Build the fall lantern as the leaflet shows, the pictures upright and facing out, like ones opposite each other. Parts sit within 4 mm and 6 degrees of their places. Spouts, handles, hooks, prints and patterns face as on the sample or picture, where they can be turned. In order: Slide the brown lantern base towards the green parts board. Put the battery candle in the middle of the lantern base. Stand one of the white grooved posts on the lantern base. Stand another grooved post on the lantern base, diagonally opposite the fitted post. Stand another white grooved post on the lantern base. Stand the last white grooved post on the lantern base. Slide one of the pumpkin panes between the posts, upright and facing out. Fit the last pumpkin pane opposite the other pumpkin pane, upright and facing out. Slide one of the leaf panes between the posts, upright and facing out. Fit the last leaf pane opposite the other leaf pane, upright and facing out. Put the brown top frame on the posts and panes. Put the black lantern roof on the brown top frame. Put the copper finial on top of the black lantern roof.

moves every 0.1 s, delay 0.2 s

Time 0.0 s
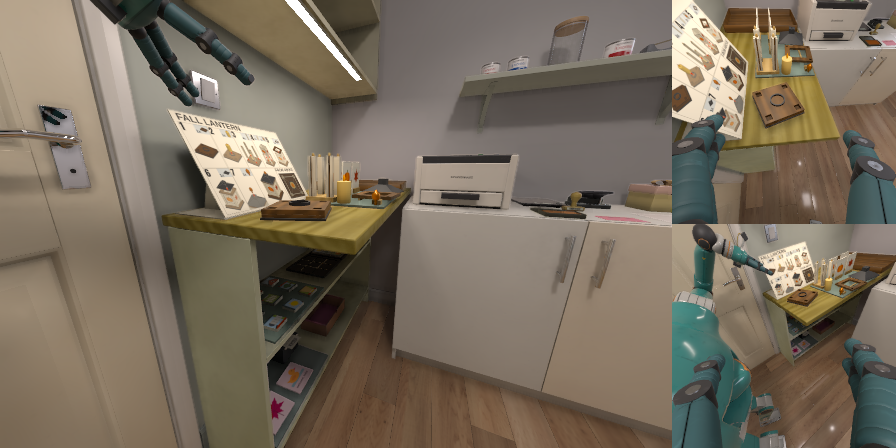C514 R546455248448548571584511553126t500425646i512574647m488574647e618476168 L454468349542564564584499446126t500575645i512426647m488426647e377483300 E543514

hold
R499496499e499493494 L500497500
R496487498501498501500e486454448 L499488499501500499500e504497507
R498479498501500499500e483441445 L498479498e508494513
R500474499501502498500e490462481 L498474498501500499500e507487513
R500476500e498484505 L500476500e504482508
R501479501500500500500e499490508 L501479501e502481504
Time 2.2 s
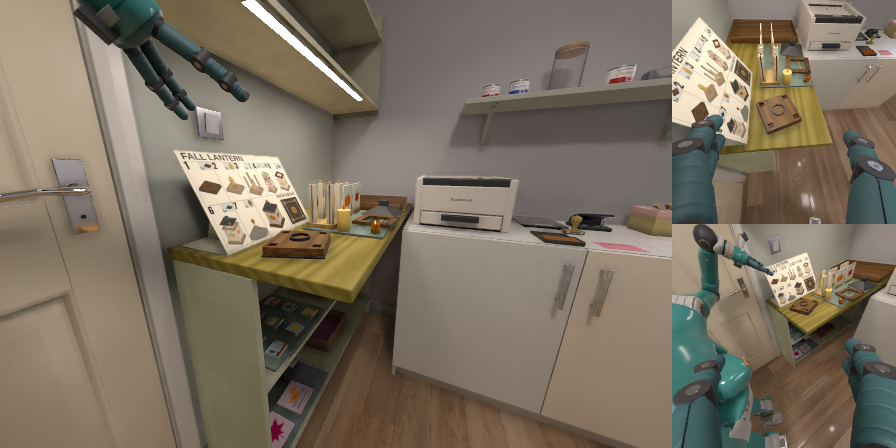C514 R544461246448548571584512553126t500425646i512574647m488574647e608479157 L452474348542564565584499446126t500575645i512426647m488426647e379493305 E543514

B513486523
B515484526
B517482530
B519481533
B521479536
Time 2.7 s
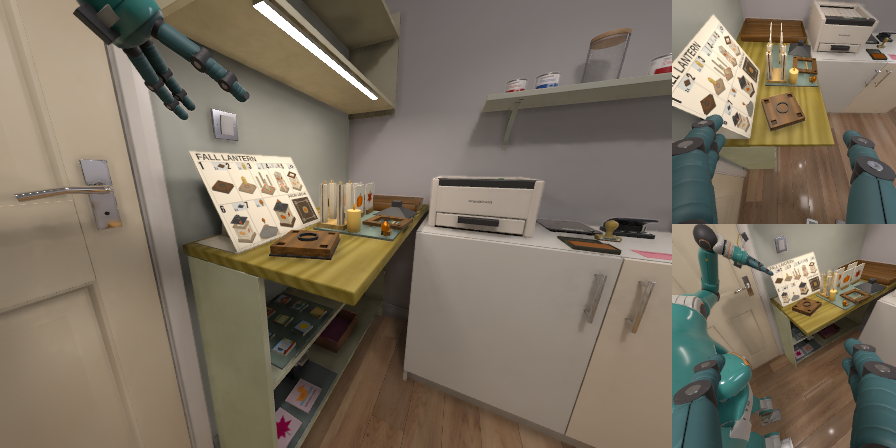C514 R544461246448548571584512553126t500425646i512574647m488574647e607479156 L452473348542564565584499446126t500575645i512426647m488426647e378493305 E543514

B523477539
B525475542
B526474545
B527472547
B529471550
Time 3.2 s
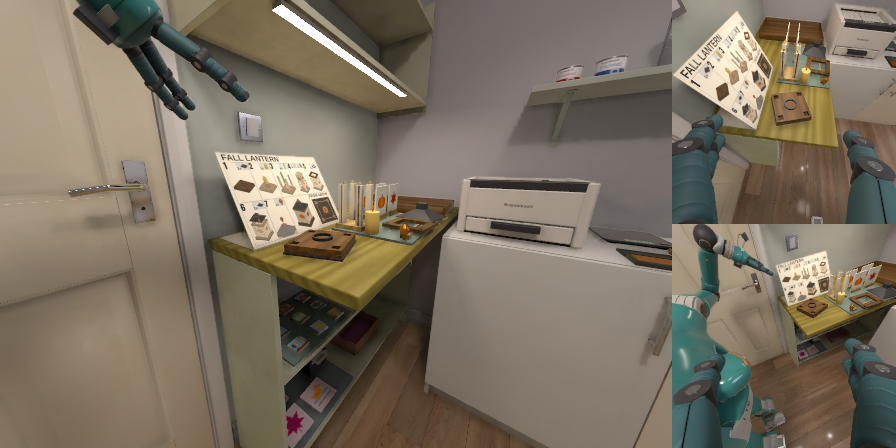C514 R544461246448548571584512553126t500425646i512574647m488574647e606479156 L452473348542564565584499446126t500575645i512426647m488426647e378493306 E543514

B531470552
B532469554
B533467556
B535466559
B536465560
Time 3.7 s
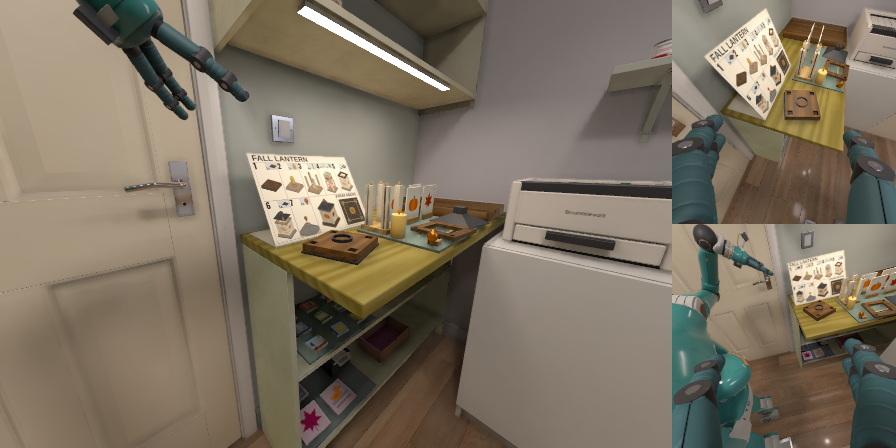C514 R544461246448548571584512553126t500425646i512574647m488574647e609479158 L452473348542564565584499446126t500575645i512426647m488426647e379493304 E543514

B536465561
B537464562
B538463564
B539463565
B539463566
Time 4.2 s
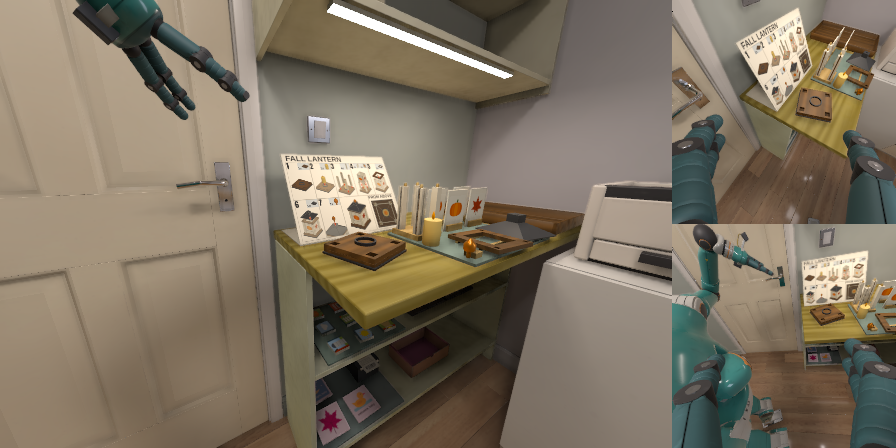C514 R544461246448548571584512553126t500425646i512574647m488574647e605479155 L452473348542563565584499446126t500575645i512426647m488426647e378493307 E543514

B539462566
B539462566
B539462566
B540462566
B540462566
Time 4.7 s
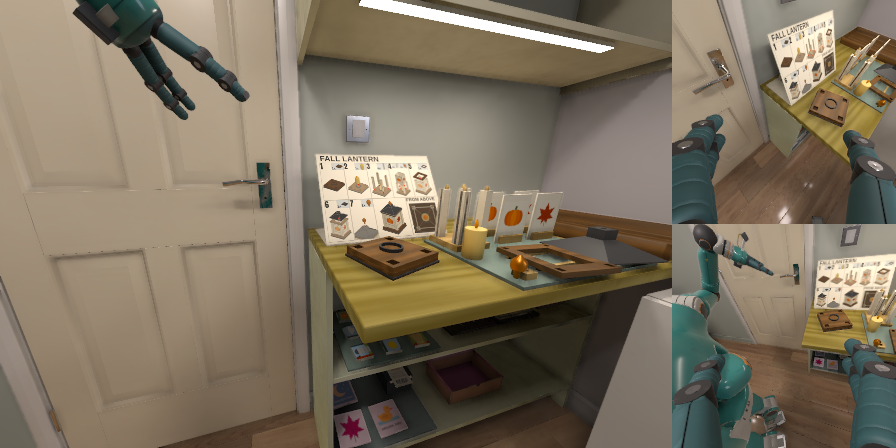C514 R544461246448548571584512553126t500425646i512574647m488574647e605479155 L452473348542563565584499446126t500575645i512426647m488426647e378493307 E543514

B539462566
B538462565
B538463564
B538464563
B537465562
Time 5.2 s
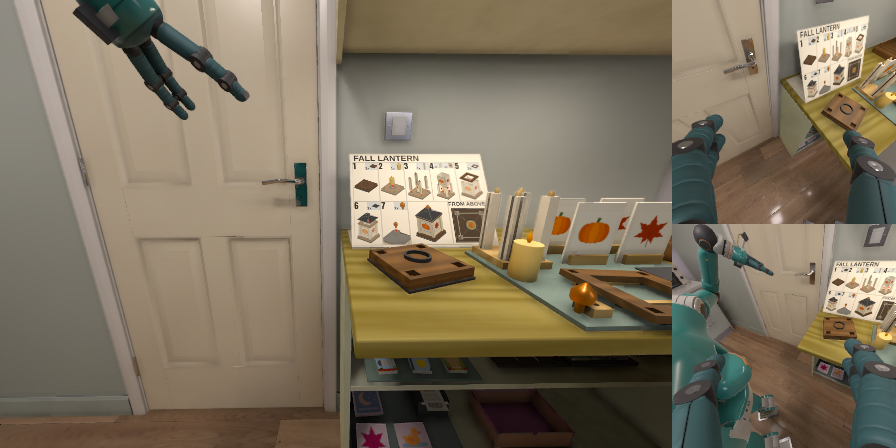C514 R544461246448548571584512553126t500425646i512574647m488574647e605479155 L452473348542563565584499446126t500575645i512426647m488426647e378493307 E543514

B536465561
B535466559
B533467557
R500500501 B532468555
B531469553
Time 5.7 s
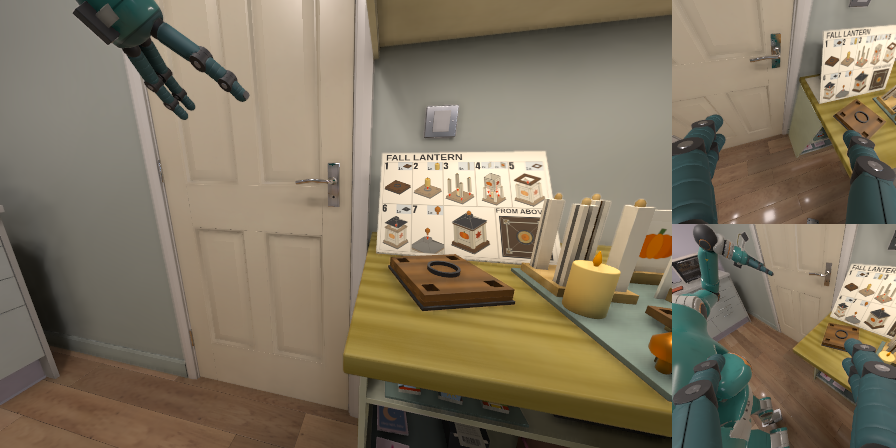C514 R544461246448548571584512553126t500425646i512574647m488574647e609479158 L452473348542564565584499446126t500575645i512426647m488426647e378493304 E543514

B530470551
B528472548
B527473546
B525475543
B523476540
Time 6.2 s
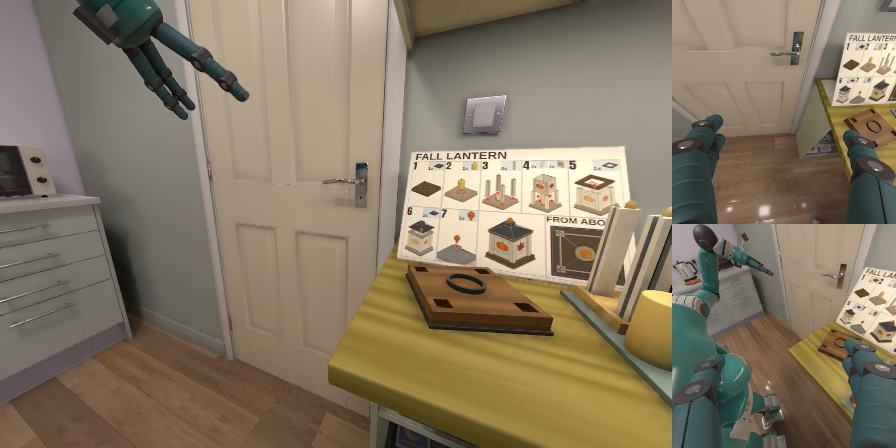C514 R544461246448548571584512553126t500425646i512574647m488574647e606479156 L452473348542564565584499446126t500575645i512426647m488426647e378493306 E543514

B522478537
B520480534
B518482531
B516483528
B514485525
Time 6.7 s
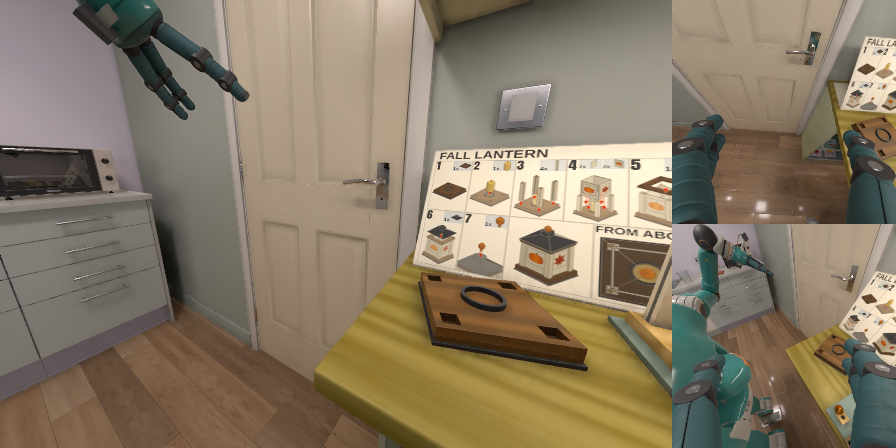C514 R544461246448548571584512553126t500425646i512574647m488574647e607479156 L452473348542564565584499446126t500575645i512426647m488426647e378493305 E543514

B512488521
B510490518
B508491514
B506493510
B504496507
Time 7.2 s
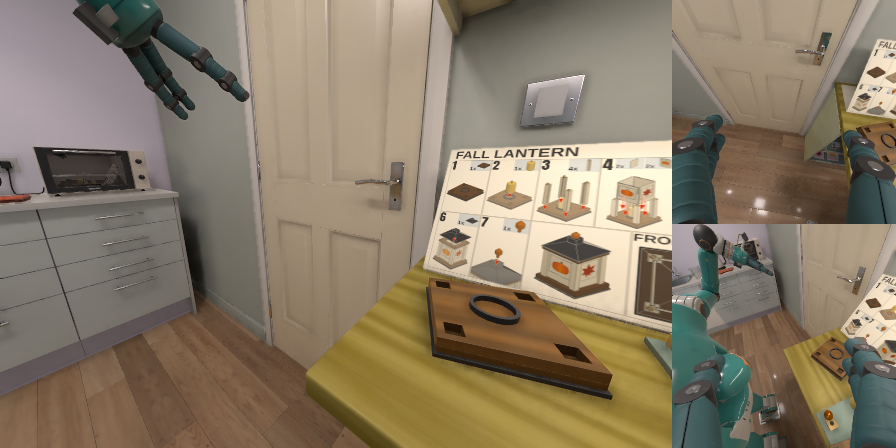C514 R544461246448548571584512553126t500425646i512574647m488574647e608479157 L452473348542564565584499446126t500575645i512426647m488426647e378493304 E543514

hold
hold
hold
hold
hold
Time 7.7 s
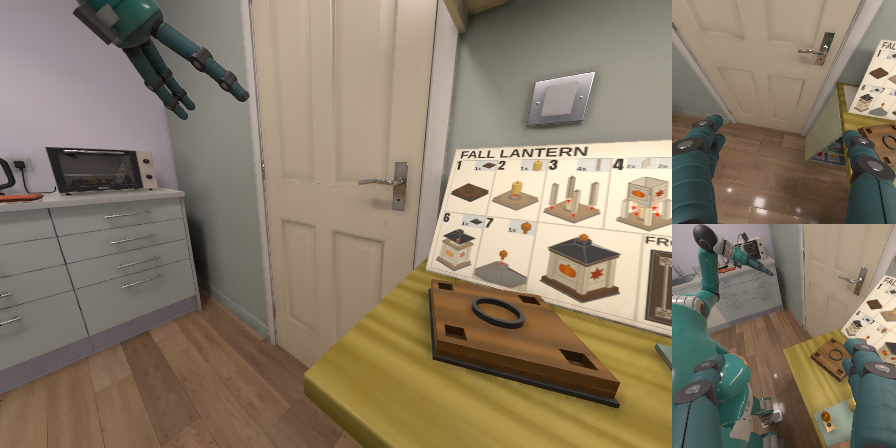C514 R544461246448548571584512553126t500425646i512574647m488574647e609479158 L452473348542564565584499446126t500575645i512426647m488426647e379493304 E543514

hold
hold
hold
E488500
E462500
E428500
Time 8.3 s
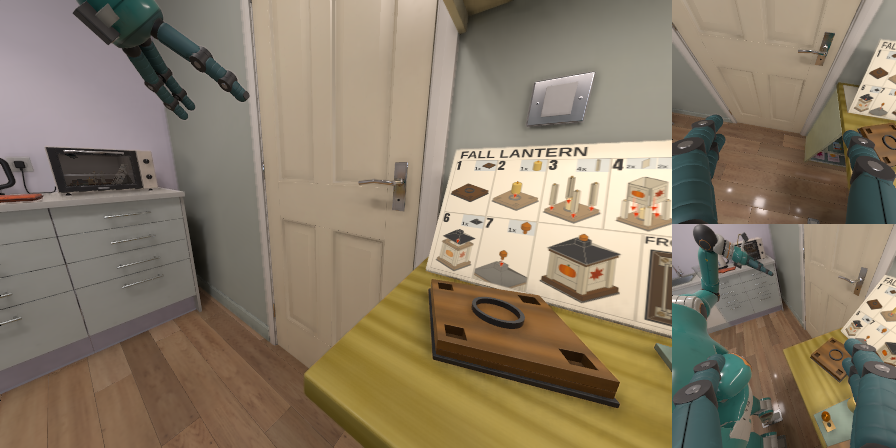C514 R544461246448548571584512553126t500425646i512574647m488574647e609479158 L452473348542564565584499446126t500575645i512426647m488426647e379493304 E543514

E398500
E381499
E381499
E398499
E431500
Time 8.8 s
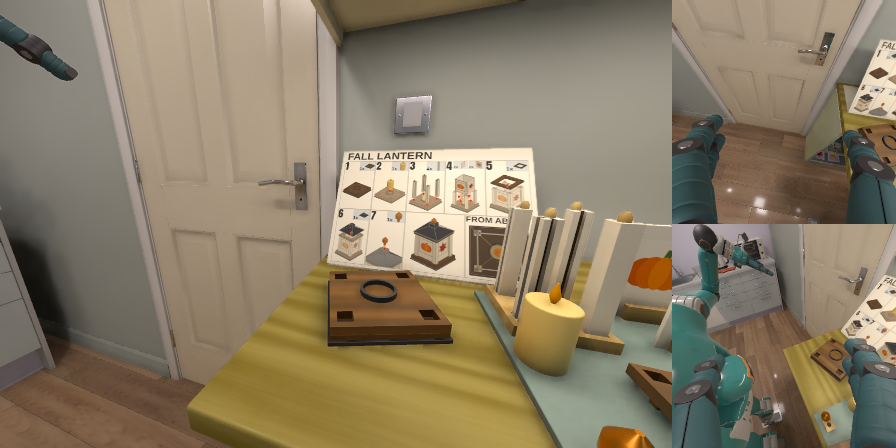C514 R532461264423548541552512584126t500425646i512574647m488574647e629479213 L404473315510564577599499488126t500575645i512426647m488426647e357493244 E517514

hold
hold
hold
hold
hold
